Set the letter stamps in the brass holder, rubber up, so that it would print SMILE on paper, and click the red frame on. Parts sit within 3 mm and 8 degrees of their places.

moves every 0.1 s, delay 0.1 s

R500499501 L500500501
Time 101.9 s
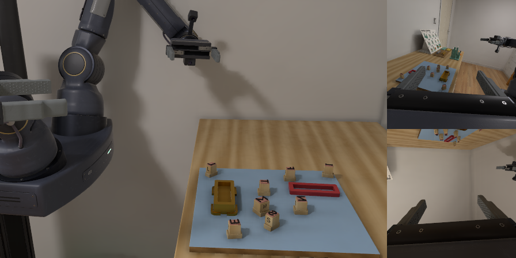C519 R457537386588507547453499588110e341531403 L504546515515507401401493485110e444482576

B505501500
B518502500
B533504500
R504501500 L504501500 B543505500
B541505500
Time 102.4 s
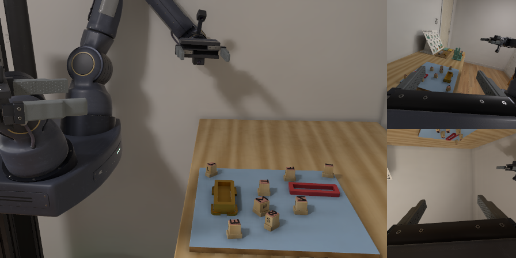C519 R466537386588507547453499588110e349531403 L513546515515507401402493484110e452482576

B531504500
B514502500
hold
hold
hold
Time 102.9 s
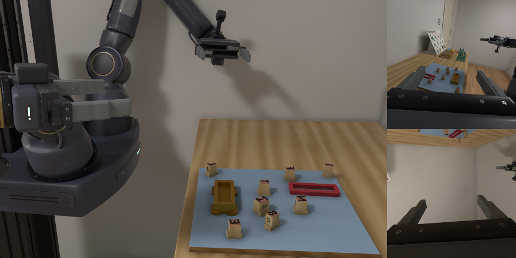C519 R476536386588507547453499588110e361531404 L523545515515507401401493485110e464482576

hold
hold
hold
hold
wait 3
R500498501497500501500
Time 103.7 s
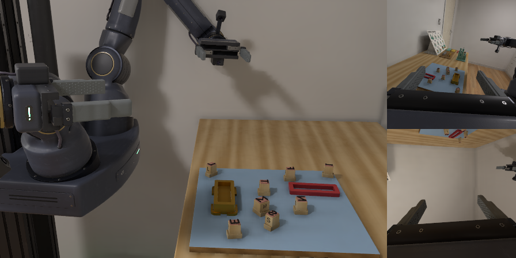C519 R477537386588507547453499588110e361531403 L524545515515507401401492485110e464482576

R501496502492501502500
R502495504487501504500
R503494505483501505500
R505493505478501507500
R508493506473501509500
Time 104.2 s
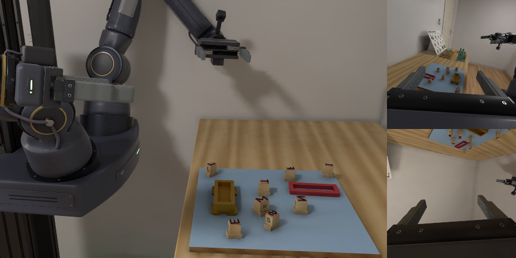C519 R478534387588525541454519587110e363521408 L524545515515507401401493485110e464482576

R512494508470499511500
R515496509467497513500
R518499509465495514500e526457521
R522503509463492515500e532456522
R526508510464490516500e538459519
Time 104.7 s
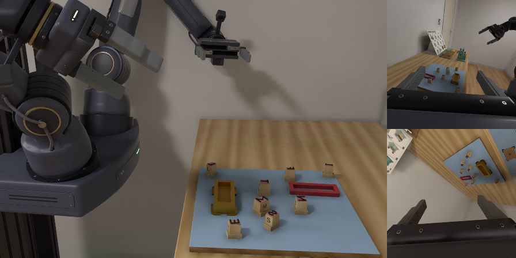C519 R486533391577560521442551564110e371503417 L524545515515507401401493485110e464482576

R528514510466487517500e543462516
R531519511467484518500e549465512
R533525512470481518500e553471508
R533530513473479517500e555477504
R532534513477477516500e554484499
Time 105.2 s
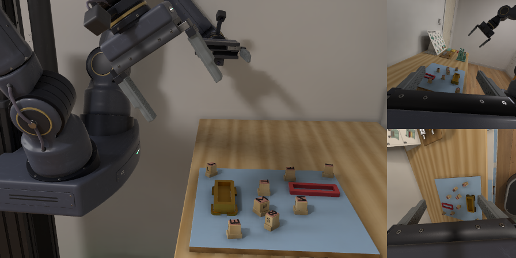C519 R502543397552585495415552509110e395484425 L524546515515507401402492484110e464482576

R530536515481477515500e552490494
R527537516485477513500e549495491
R523537517489478511500
R520536518491479509500
R517532519494481507500e534506486
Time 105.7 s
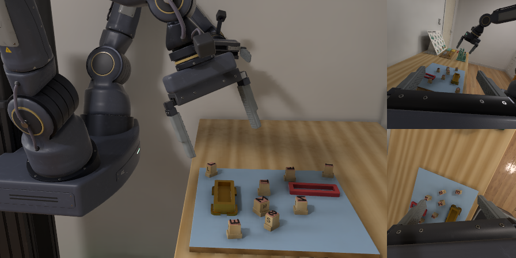C519 R518565406533593485414524455110e427479421 L524546515515507401401492485110e464482576

R514528517496484505500e528508486
R510523513498487504500e522508487
R508517512499489503500e517506490
R504510507500493501500
R502505504500497500500
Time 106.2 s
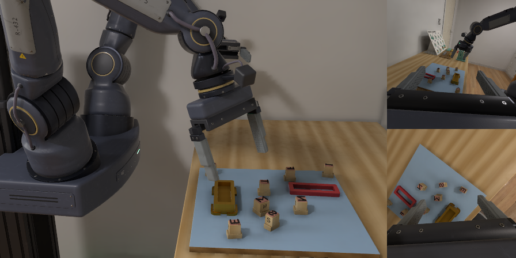C519 R524576413530595489425516436110e438483415 L524546515515507401401492485110e464482576

R499501502500499500500
R499500501
hold
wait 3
R498498500
hold
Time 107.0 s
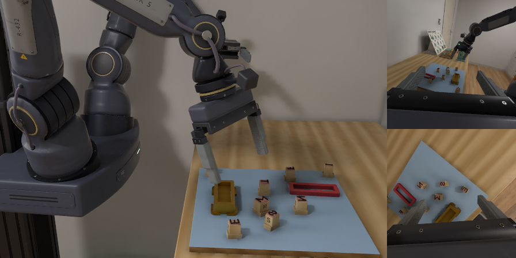C519 R524577414530595489426516435110e438483415 L524546515515507401401492485110e464482576

hold
hold
R505505500498501500460
R511512499496501501460
R519521499494502502460
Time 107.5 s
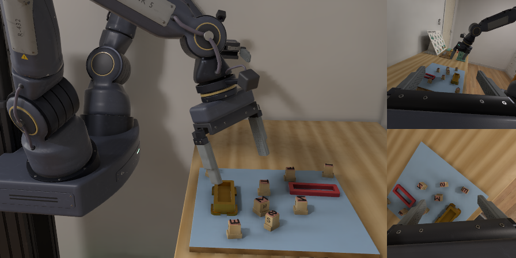C519 R525578414529595487425514435110e439483415 L524546515515507401401492485110e464482576

R524527499493502503460
R525530500493503504460
R522528500493503504460
R516523500495502503469
R508515500
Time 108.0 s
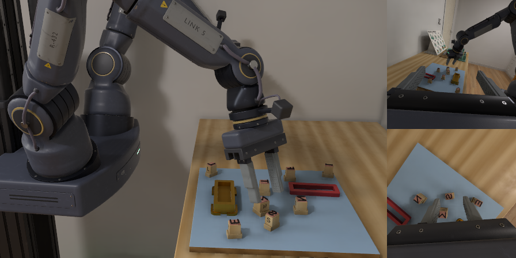C519 R537593413522594474422501438041e460491414 L524546515515507401402492485110e464482576

R502507500499500500500
hold
hold
hold
R499507500500498500500
R499515501500496500500
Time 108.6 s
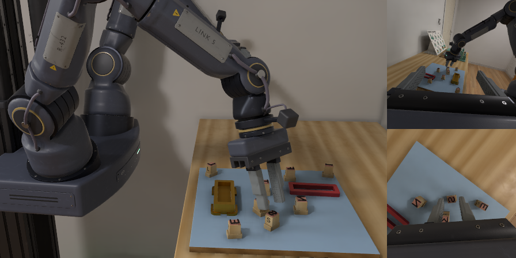C519 R539596413521594473422500438032e465493415 L524546515515507401401492485110e464482576

R499518501e509509495
R499515500
R499509500
hold
hold
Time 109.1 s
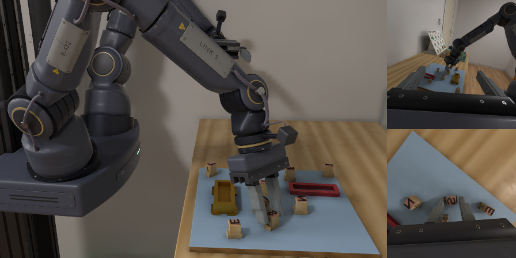C519 R539603413522594474424500435032e469496413 L524546515515507401401492485110e464482576

R499499500500500500481
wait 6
R499499500500500500493
R499499500500500500504
hold
hold
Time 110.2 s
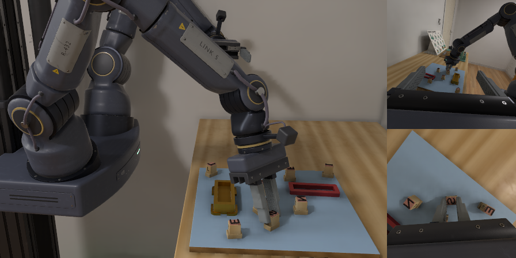C519 R539603413522594474424500435019e469496413 L524546515515507401401492485110e464482576

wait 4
R499489500
R499477501500501500500
R495468505500505500500
R488467511500512500500
R477477521500525500500
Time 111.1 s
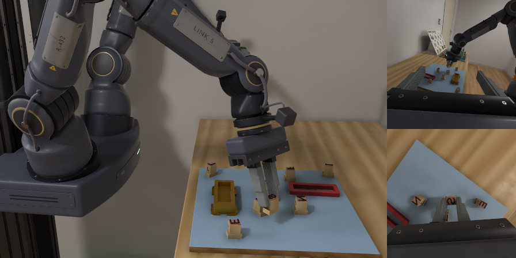C519 R537593415521594473420500439019e464493414 L524546515515507401401492485110e464482576

R467489530500536500500
R464498533500539500500
R465502531500537500500
R473510521500527501500
R484517509500516501500
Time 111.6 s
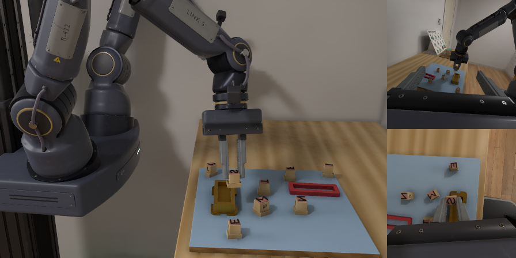C519 R521590429502594466400501497019e462487423 L524546516515507401401492485110e464482576

R493517502500508500500
R497512500e508505497
R498506499
R499502499
hold
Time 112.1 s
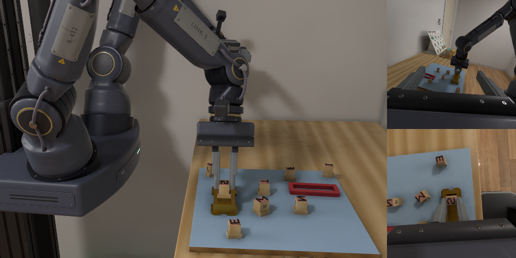C519 R518596430498594466400500507019e467489424 L524546515515507401401492485110e464482576

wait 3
R499500500
R499502499
R499504499
R499505499501499500500
R499505499
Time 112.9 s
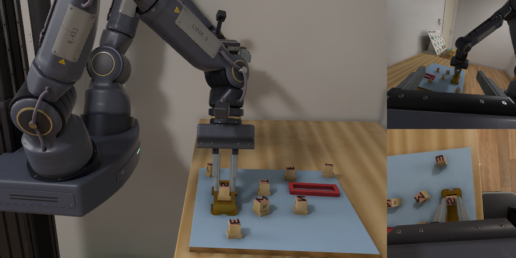C519 R518598430498594466400500507019e467490424 L524546515515507401401492485110e464482576

R499504499500500500500
R499503498
R500502498
hold
hold
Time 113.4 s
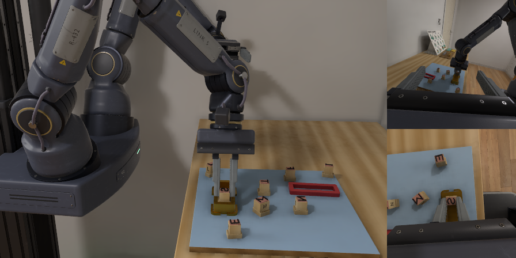C519 R518600429498594466400500506019e469491424 L524546516515507401401492485110e464482576

R499500500
hold
hold
hold
R499499500500500500514
R499499500500500500513
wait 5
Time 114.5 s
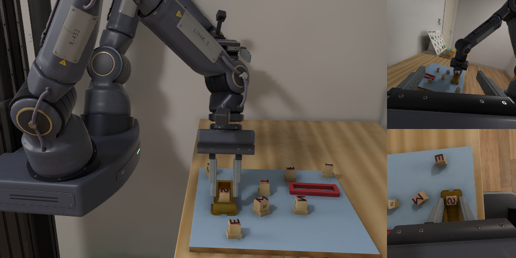C519 R518600429498594466400500506032e469491424 L524546515515507401401492485110e464482576

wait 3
R499490500
R500481499500498500500
R504478498500486500500
R508484497500472500500
R511491496500463500500
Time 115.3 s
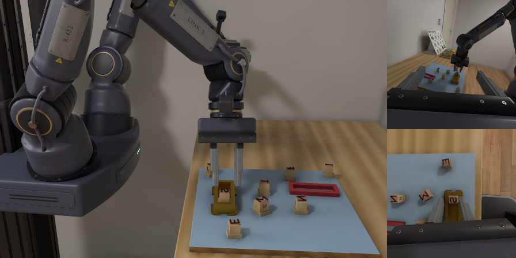C519 R520593429503594466400500492032e464488423 L524546516515507401401492485110e464482576

R513497496500460500500
R513500496500459500500
R513500497501458500500
R512500497501458500500
R512500498500458500500
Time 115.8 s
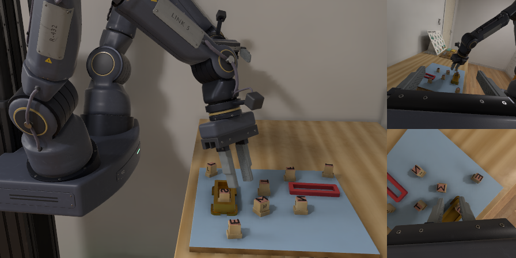C519 R527592427526594479438500422032e456487417 L524546515515507401401492485110e464482576

R511501498500458500500e492507481
R510501498500459500500e493510478
R510500498500459500500e495513476
R509500499500459500500
R509502498500460500500
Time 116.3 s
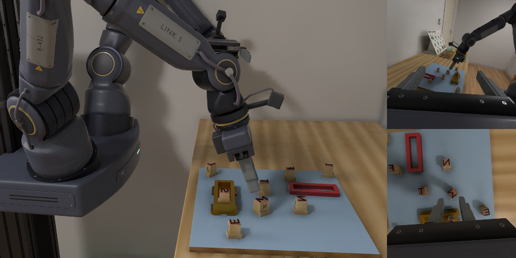C519 R533592426533594500501500400032e453491408 L524546515515507401401492485110e464482576

R507504498500463500500
R505506499500473500500
R503507500500483499500
R501505501500492499500
hold
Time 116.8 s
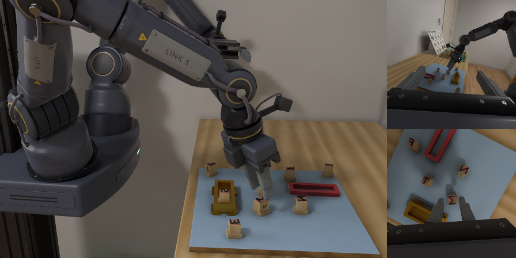C519 R536596426529594517549500413032e454500396 L524546515515507401401492485110e464482576

R499499500
R499499500500500500500
hold
R499500500
R499507500500499500500
R499514500500498500500
R499517500
